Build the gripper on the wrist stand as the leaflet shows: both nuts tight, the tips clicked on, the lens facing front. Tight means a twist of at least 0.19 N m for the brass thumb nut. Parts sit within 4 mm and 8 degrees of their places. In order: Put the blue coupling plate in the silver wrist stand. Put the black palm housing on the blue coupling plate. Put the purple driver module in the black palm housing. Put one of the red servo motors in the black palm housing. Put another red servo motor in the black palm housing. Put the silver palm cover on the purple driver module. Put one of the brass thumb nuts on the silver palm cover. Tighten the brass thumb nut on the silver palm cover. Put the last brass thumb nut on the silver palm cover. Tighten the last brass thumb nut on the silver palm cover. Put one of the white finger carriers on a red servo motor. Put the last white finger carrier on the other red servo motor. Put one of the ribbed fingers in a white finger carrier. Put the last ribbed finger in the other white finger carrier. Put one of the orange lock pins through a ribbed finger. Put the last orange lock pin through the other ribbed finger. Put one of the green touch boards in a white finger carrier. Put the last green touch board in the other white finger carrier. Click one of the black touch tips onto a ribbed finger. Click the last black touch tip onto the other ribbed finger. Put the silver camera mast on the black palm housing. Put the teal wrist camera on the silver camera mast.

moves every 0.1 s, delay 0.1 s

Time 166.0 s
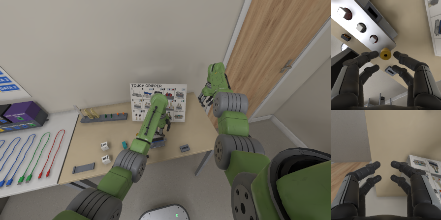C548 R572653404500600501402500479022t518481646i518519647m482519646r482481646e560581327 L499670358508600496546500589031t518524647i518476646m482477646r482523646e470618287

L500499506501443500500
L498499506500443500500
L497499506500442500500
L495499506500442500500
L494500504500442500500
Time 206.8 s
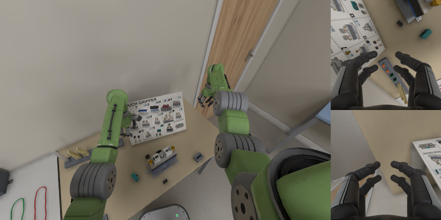C548 R572654404500600500402500479022t518481646i518519647m482519646r482481646e560580327 L449653348501600500480500402033t518526646i518476645m482476645r482524645e450603270

L460504491500541501500t500503502i500494502m500495502r500505502
R500499497 L461505491500541501500t500503501m500495501
L461506491500540501500
L460506491500540501500
L459505491500541501500
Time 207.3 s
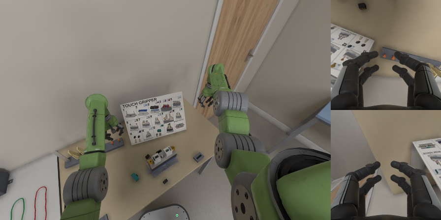C548 R572654404500600500402500479022t518481646i518519647m482519646r482481646e560580327 L427656343501600500418501443035t518526647i518475646m482475646r482525647e442610269

L460505491501541501500
L460506490501541500500
L461505490500541501500
L461505491500540501500
L460505491500540501500
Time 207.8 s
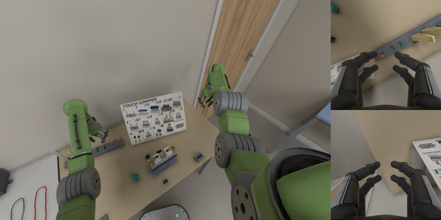C548 R572654404500600500402500479022t518481646i518519647m482519646r482481646e560580327 L405660339501600500401501517036t518526647i518474647m482474646r482525647e434615269

L460506491500541501500
L462506491501540501500
L467506492501534501500
L474506493501528501500
L481507495500521501500
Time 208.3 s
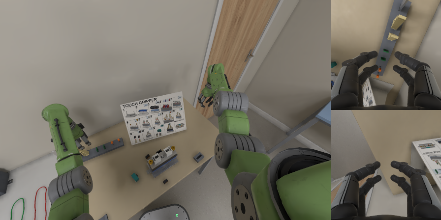C548 R572654404500600500402500479022t518481646i518519647m482519646r482481646e560580327 L385663335501600500437500578036t518526647i518474647m482474646r482525647e425619271

L487509496500514501500
L494506497500507501500
hold
hold
L501499499501500500500
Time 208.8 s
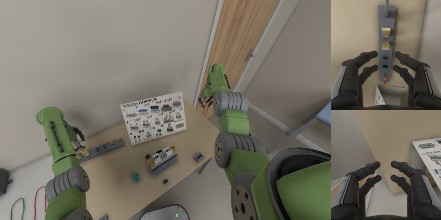C548 R572654404500600500402500479022t518481646i518519647m482519646r482481646e561580327 L379667334500600500457500590036t518526647i518474647m482474646r482525647e422621271

hold
hold
hold
hold
Le498505505
L501499500
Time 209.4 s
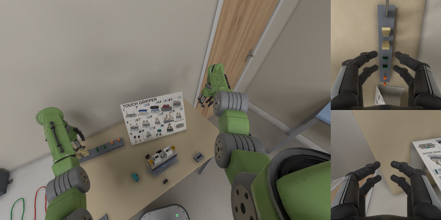C548 R572654404500600500402500479022t518481646i518519647m482519646r482481646e560580327 L379667334500600501457499590036t518526647i518474647m482474646r482525647e422621271

hold
hold
hold
L500510498t500499500i500502500m500501500r500498500
L500521497t500494498i500509498m500508498r500491498
L500525497t500498500i500502500m500502500r500498500
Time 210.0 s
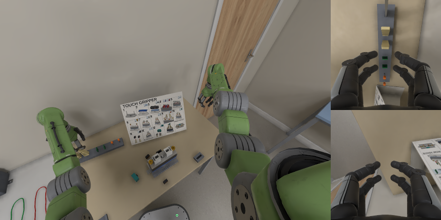C548 R572654404500600500402500479022t518481646i518519647m482519646r482481646e560580327 L379669334500600501457499590035t518526647i518474647m482474646r482525647e422622271

L500525499500500500500t500496499i500506499m500505499r500494499
L500526499t500501501i500498501m500498501r500503501
L501526499
L501524498m500498501
L500521499t500498500i500502500m500502500r500497500
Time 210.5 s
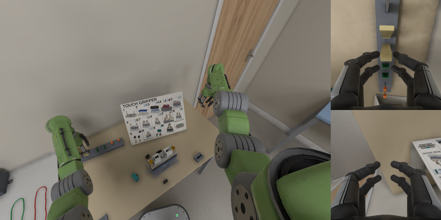C548 R572654404500600500402500479022t518481646i518519647m482519646r482481646e560580327 L379683334501600500457500590028t518523646i518478646m482478646r482522646e423627270

L500514499t500495500i500505500m500504500r500495500
L501507498t500495500m500504500r500495500
Lt500495500i500505500m500504500r500495500
Lt500495500i500505500m500504500r500495500
Lt500499500i500501500m500504500r500495500
